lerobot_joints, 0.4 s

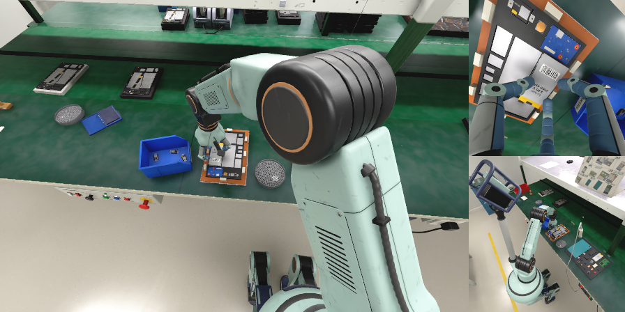R joints -36 34 88 -8 49 -50, 430 328 46, 1 1 -100, -2 100 1, 41, tips 0 -31 146, 23 15 145, -22 14 145. Torso joints 160. Base. Head 5 58. Camera 50 216 636, 53 5 -85, 9 -100 0
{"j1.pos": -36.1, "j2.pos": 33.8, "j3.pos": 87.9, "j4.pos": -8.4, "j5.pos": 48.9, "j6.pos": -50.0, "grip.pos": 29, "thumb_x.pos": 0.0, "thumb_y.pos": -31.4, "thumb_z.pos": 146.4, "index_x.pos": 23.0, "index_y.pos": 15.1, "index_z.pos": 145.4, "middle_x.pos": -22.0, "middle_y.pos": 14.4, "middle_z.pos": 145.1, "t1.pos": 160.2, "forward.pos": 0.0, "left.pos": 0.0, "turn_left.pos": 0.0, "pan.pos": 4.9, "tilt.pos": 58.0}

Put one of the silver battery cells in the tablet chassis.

{"j1.pos": -35.7, "j2.pos": 34.7, "j3.pos": 87.5, "j4.pos": -8.4, "j5.pos": 48.5, "j6.pos": -50.3, "grip.pos": 18, "thumb_x.pos": 0.0, "thumb_y.pos": -27.1, "thumb_z.pos": 145.2, "index_x.pos": 21.4, "index_y.pos": 12.3, "index_z.pos": 144.6, "middle_x.pos": -20.9, "middle_y.pos": 12.2, "middle_z.pos": 144.5, "t1.pos": 160.2, "forward.pos": 0.0, "left.pos": 0.1, "turn_left.pos": 0.0, "pan.pos": 4.9, "tilt.pos": 58.0}
